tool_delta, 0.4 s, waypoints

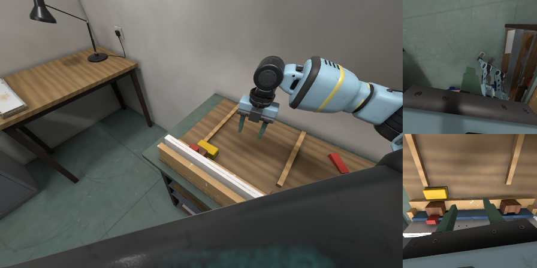R 170 418 378, -3 100 -8, 91 -1 -42, 58. L -531 336 51, 6 99 -9, 85 0 53, 0. Base. Head -14 49. Camera 1428, 0 75 66, 100 0 0

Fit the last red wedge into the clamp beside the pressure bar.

R581637519497504477500 L500500500500500500500 B500500500
